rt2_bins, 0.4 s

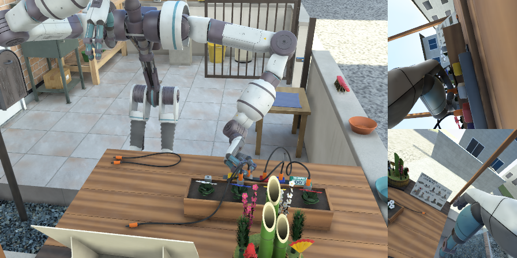R 596 68 567, 1 0 -100, 100 0 1, 119, tips 21 -14 152, 30 130 154, 6 130 155. L 576 587 90, 66 71 -24, -75 61 -25, 0, tips 21 -42 133, 27 -69 135, 9 -56 79. Camera 1709 598 926, -85 -17 -50, -19 98 -2

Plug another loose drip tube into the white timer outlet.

0 128 128 128 128 128 128 0 128 128 128 128 128 128 128 128 128 128 128 121 121 118 128 255 128 125 126 128 131 125 128 128 128
